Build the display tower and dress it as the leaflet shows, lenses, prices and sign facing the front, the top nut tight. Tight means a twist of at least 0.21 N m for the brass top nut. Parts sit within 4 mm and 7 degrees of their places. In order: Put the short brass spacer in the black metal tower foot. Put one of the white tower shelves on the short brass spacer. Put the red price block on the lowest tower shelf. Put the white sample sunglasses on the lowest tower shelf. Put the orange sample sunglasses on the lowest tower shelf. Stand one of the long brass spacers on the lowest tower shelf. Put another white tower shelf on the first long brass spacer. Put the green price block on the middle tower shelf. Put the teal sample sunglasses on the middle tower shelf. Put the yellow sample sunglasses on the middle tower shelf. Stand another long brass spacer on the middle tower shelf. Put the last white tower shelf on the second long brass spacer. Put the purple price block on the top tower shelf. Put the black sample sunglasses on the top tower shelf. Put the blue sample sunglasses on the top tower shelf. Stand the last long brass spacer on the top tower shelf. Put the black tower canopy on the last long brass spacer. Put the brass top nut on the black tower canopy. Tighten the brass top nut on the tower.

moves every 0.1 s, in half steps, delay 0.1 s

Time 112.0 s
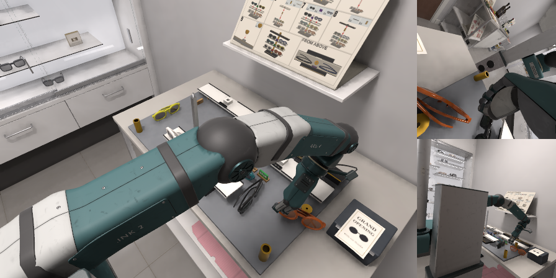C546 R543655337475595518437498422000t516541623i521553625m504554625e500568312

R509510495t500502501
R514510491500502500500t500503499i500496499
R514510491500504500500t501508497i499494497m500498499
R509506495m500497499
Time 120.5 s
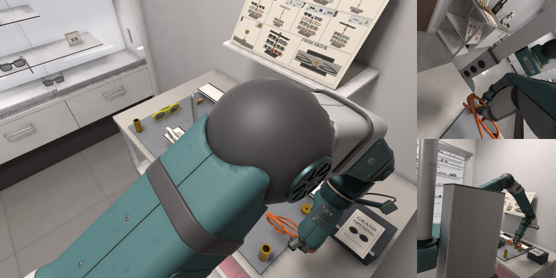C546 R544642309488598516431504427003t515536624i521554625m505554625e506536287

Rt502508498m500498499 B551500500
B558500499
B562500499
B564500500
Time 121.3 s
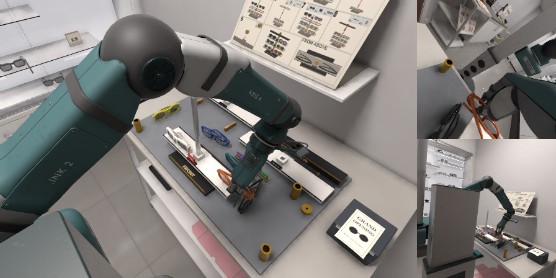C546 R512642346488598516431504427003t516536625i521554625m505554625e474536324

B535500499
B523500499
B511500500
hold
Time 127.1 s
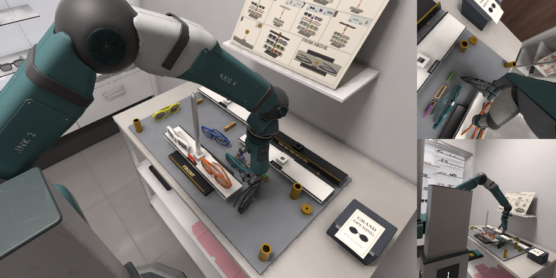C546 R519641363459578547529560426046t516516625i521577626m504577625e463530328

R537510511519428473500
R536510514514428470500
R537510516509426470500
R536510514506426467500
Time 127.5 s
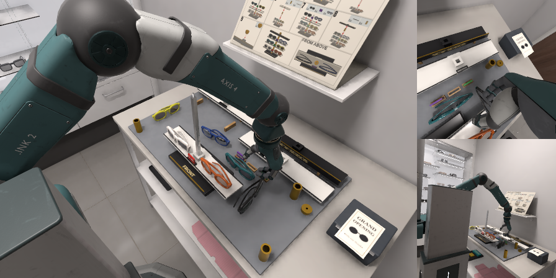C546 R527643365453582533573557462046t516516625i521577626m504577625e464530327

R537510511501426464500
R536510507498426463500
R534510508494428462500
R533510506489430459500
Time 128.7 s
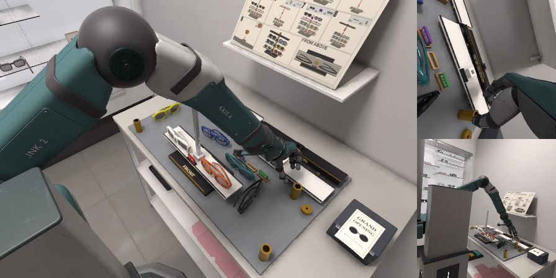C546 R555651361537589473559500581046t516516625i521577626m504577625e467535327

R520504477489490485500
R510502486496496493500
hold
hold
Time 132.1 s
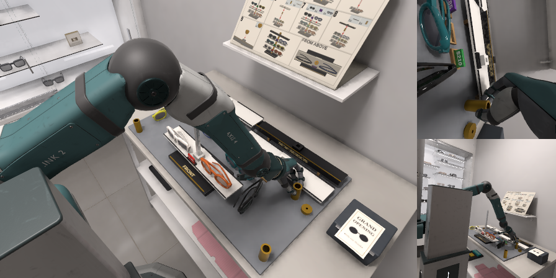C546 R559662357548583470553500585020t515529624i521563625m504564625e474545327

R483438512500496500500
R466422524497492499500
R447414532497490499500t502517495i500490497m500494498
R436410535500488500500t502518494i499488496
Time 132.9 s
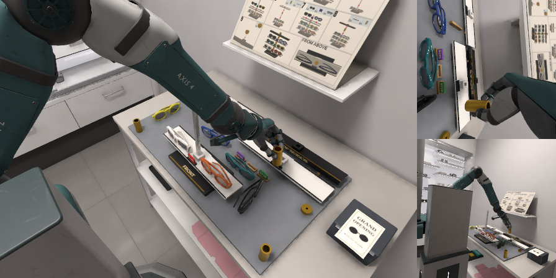C546 R538629367553582476541500591019t516530624i521563625m504564625e453519326

R423412527501488502500
R421412528501488502500
R421412528501488502500
R423412527500486500500
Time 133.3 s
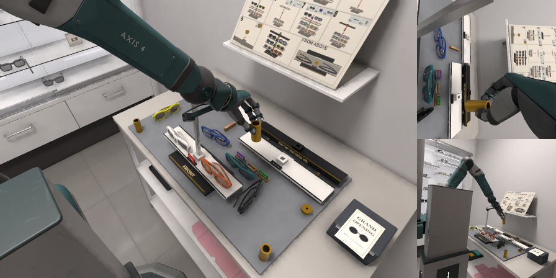C546 R522610374554582481533500594019t516530624i521563625m504564625e434507320

R421412528500486500500
R417412529501484502500
R415416529501484502500
R414422532501482502500
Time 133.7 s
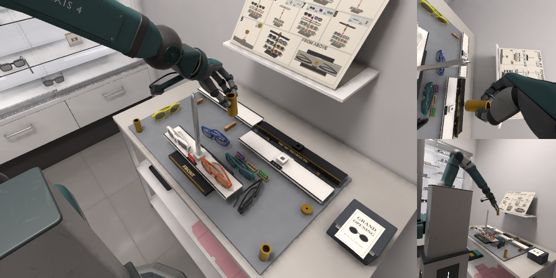C546 R505591380556582487522500597019t516530624i521563625m504564625e416500311

R410434533501482502500
R411448531501482502500
R428468525501486502500
R452484520499490503500
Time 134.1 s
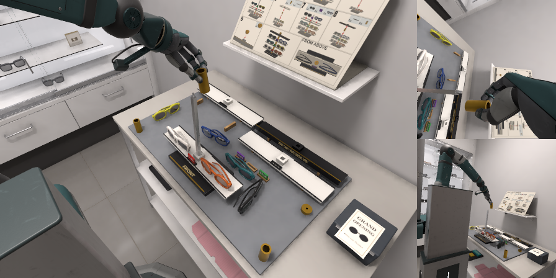C546 R487578386557582495510499600019t516530624i521563625m504564625e404498301

R473494513499494503500
R488498508t500519494
hold
hold
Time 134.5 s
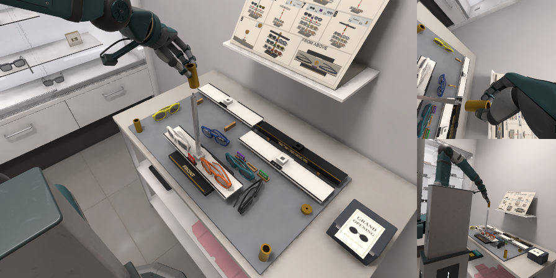C546 R482577388556583497506500600019t516530624i521563625m504564625e401498298

R498498501
hold
hold
hold
R503504501502504506500
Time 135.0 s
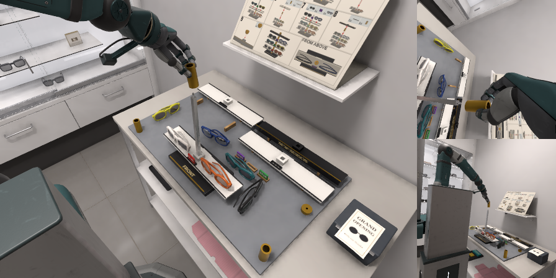C546 R482577388556583497506500600019t515530624i521563625m504565625e401498298

R504508501501510510500
R504510499500512515500
R502510499502512512500
R502520499501506508500
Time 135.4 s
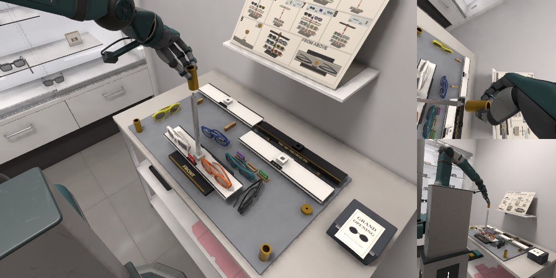C546 R482579388550586494512499599019t515530624i521563625m504565625e403498300

R500530500501502502500
R500538500
R500542500500500500500
R500554500
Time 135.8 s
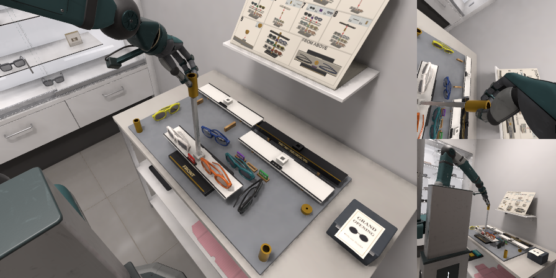C546 R482585388547588494515499599019t515530624i521563625m504565625e405498302

R500568500
R500584500
R500596500
R500600500
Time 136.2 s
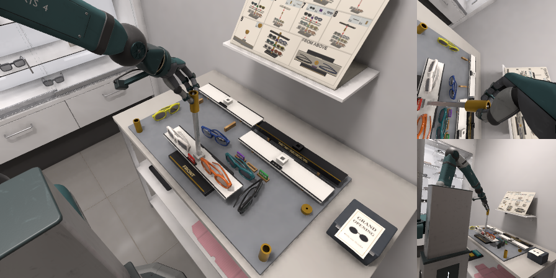C546 R482600388547588493515500599019t515530624i521563625m504565625e411499309

R500602500
R500602500
R500602500
R498602501
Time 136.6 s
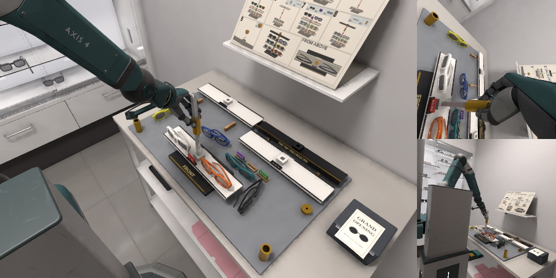C546 R482622388547588493515500599019t515530624i521563625m504565625e422503322

R498598501
R500572500
R500542500
R498522501
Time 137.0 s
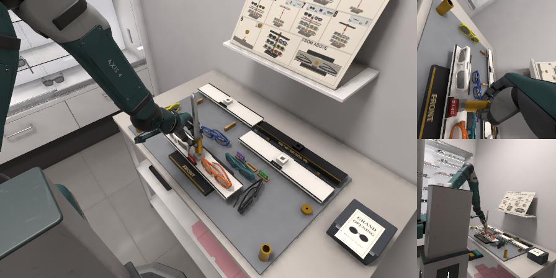C546 R482642388547588493515500599019t515530624i521563625m504565625e434513336

R498516501
hold
hold
hold
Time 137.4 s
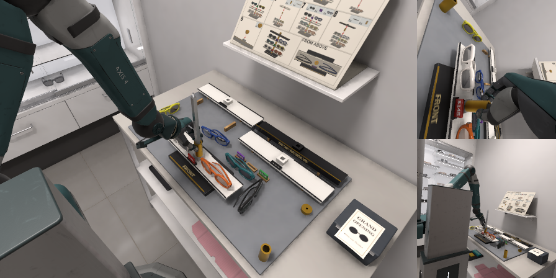C546 R482646388547588494515499599019t515530624i521563625m504565625e436515339

hold
R502502499t501509498i500495499m500496499
Rt500501500i500501500m500499500
Rt500498500i500502500m500502500
Rt500496500i500504500m500504500
Rt500490500i500510500m500511500
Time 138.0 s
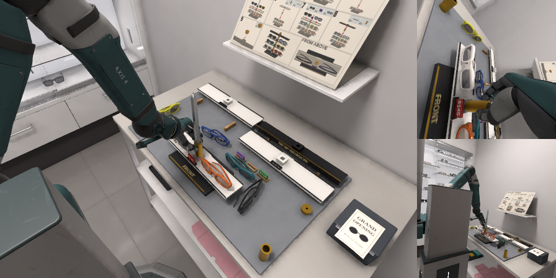C546 R482646388547588493515499599022t515528624i521564625m504566626e436515339

R500500500t500489500i500512500m500510500
Rt500493500i500508500m500506500
hold
hold
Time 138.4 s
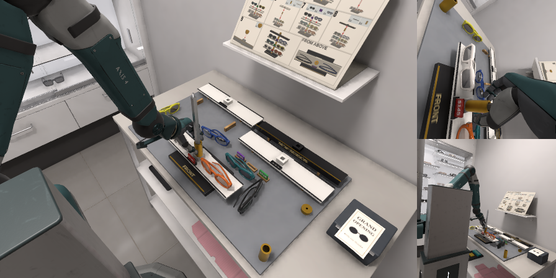C546 R482646388547588493515499599043t515518624i521576625m504576625e436515339

hold
R490496501500498500500
R472488503500494500500
R458482501501492502500t500506500i500496500m500495500
R452476494499494504500
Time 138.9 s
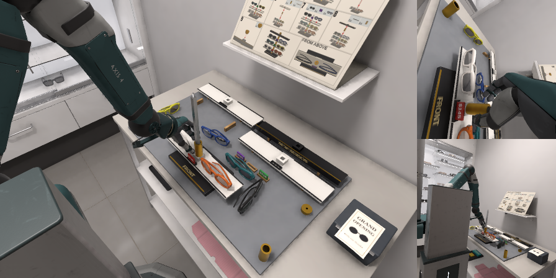C546 R478644389547588495512499599043t515518624i521576625m504576625e434514338

R459478476500506513500t500506500i500496500m500495500
R471488444501524523500t500505500i500496500m500495500
R495498426505542528500t500504500i500496500m500495500
R525504422510556530500t500504500i500496500m500495500
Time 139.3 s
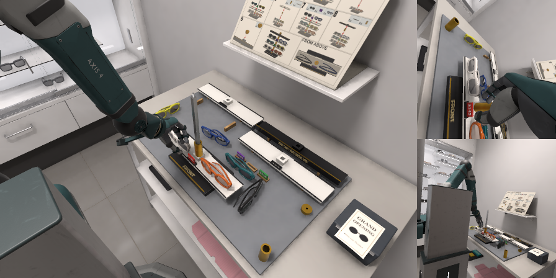C546 R470641380536593491522500597030t515525624i521570625m504569625e428509332

R555506436520562523500t500504500i500496500m500495500
R579504458535562512500t500505500i500496500m500495500
R592500472546562500500t500505500i500496500m500495500
R594498480558558492500t500504500i500496500m500495500
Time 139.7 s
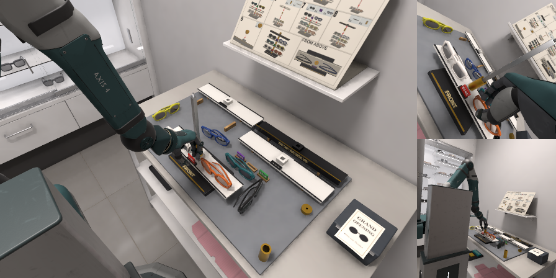C546 R482642369519598499563488577019t515530625i521565625m504563626e434509327

R586498479565552485500t500505500i500496500m500495500
R571498473570546482500t500505500i500496500m500494500
R550502461574542481500t500505500i500496500m500494500
R526508445575538480500t500505500i500496500m500494500
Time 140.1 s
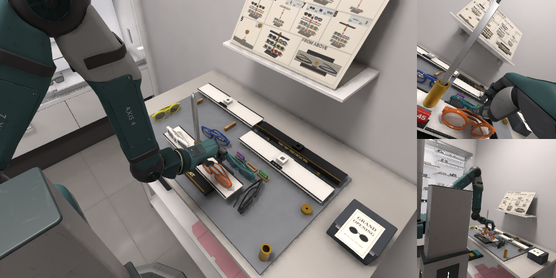C546 R498641366535587535582453534008t515536625i521561625m504556626e449519330

R499524431574534489500t500505500i500495500m500495500
R471544423569530505500t500505500i500495500
R467566429560526523500t500504500i500495500
R478584446549524535500i500495500
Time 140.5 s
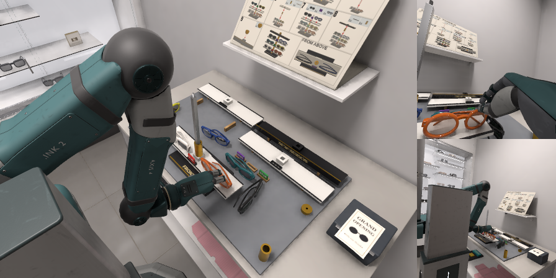C546 R496646353548560563584448486000t515541625i521555625m504551626e470544333

R493584465538520534500t500503499i500499499m500499499
R505560477525514526500t501509497i500495498m500497498
R508534485513510515500t501510496
R506516492t500504498i500498499m500499499
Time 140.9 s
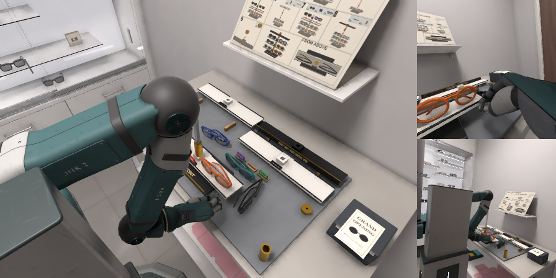C546 R495661347545553572589473464000t515543624i521553625m504550625e479562331

R503506497501502502500t500503499
hold
Rm500499500
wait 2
R505504503
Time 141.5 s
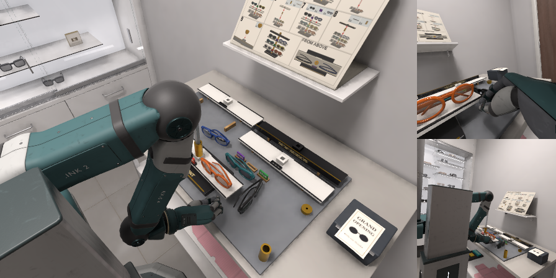C546 R496662346545553572589475463000t515543624i521554625m504550625e480563330

R511508503
R512506505
R511502507
R506500506
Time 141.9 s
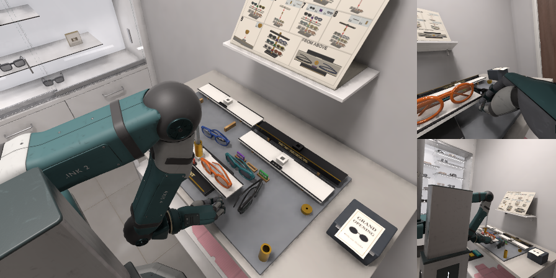C546 R498663347545553572589475463000t515543624i521554625m504550625e480564330

R506498504
R506498504500500500500
R506500504
hold
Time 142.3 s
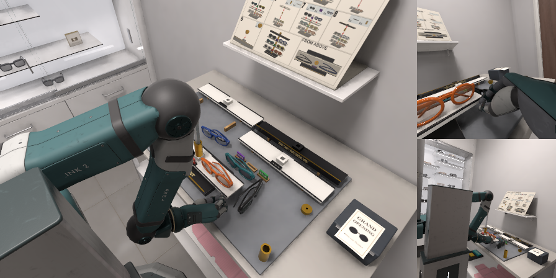C546 R499663348545552572589475463000t515543624i521554625m504550625e479563330

R500500500
R495500497
R492500494
R486500490
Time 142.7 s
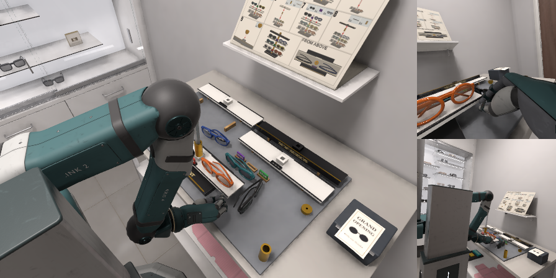C546 R499663348545552572589475463000t515543624i521554625m504550625e479563330

R483500487500502500500
R488496489
R494494496
hold
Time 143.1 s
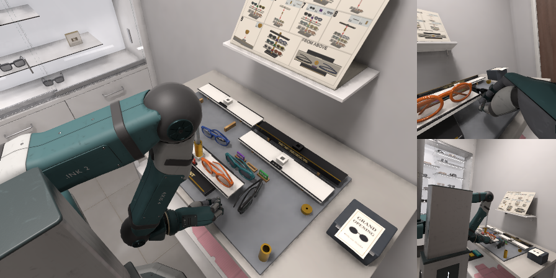C546 R496663345546553572589475462000t515543624i521554625m504550625e480564329

R500498500
hold
hold
R494488502494498508500
R488476502489498518500t500498500i500502500m500504500
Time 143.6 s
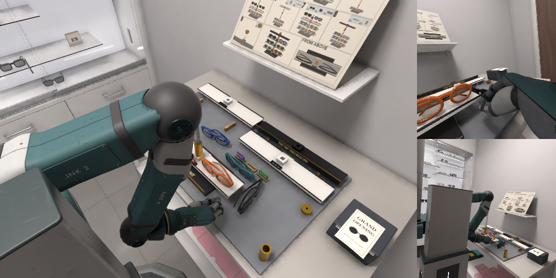C546 R496662345545553572589475462000t515543624i521554625m504550625e480563329

R495470504483498531500t500488501i500510501m500509501
R506468506477496541500t500482500i500514500m500521502
R510464511474494550500t500484500i500513500m500516500
R507458517472492555500
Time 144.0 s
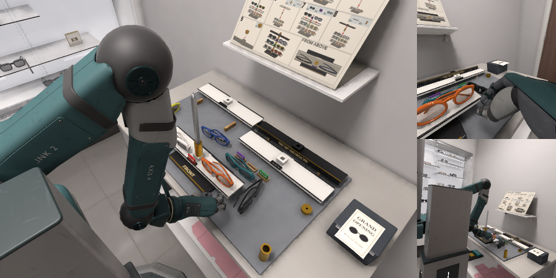C546 R495657346528571564594494467018t515531625i521564625m504564627e471541327

R488446529472486551500
R467436542474480542500
R457438550480476530500
R453448551487478517500
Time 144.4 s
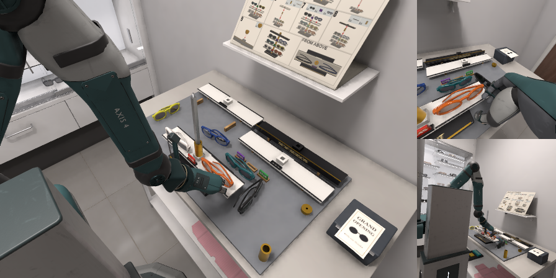C546 R491645353495586551595520476030t515525624i521569625m504570625e446513320

R461464542492482509500
R474478531497488505500
R485488519499494503500
R491496511
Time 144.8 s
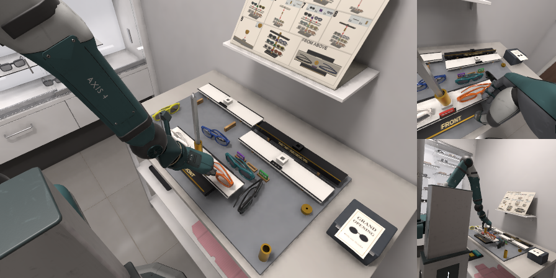C546 R483638360484588546596525486030t515525624i521569625m504570625e433506318

R496500506500498500500
hold
hold
R492502509497490497500t500504500i500497500m500496500
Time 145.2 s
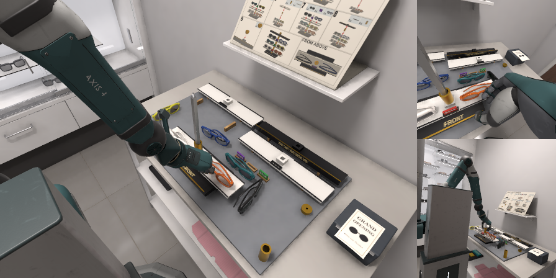C546 R483638361483588545596525487030t515525624i521569625m504570625e432506319

R485506519492476494500t500506500i500496500m500495500
R476512531487460487500i500496500m500495500
R467514540484448482500t500505500i500496500m500495500
R457518548482438476500t500504500i500496500m500495500
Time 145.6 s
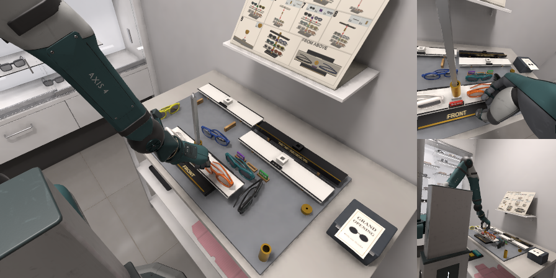C546 R479640365481592534598518507020t515530624i521566625m504565625e433506321

R452518553483430472500t500504500i500496500m500495500
R448520555482428470500t500504500i500495500m500495500
R446520555483428468500t500504500i500495500m500495500
R444522556485428465500t500504500i500495500m500494500
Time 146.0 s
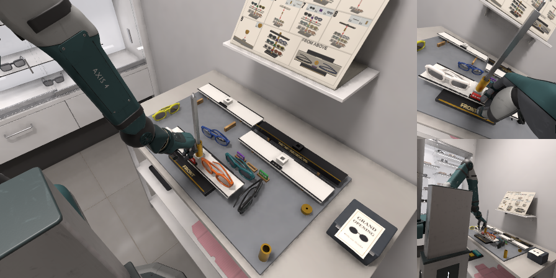C546 R470644375489599512584503554010t516535624i521560625m504558626e432509328

R444522556486430464500t500505500i500495500m500494500
R444522556488430462500t499505500i500495500m500494500
R444524554489430459500t499505500i500495500
R441526553491432459500t500501499i500498499m500498499
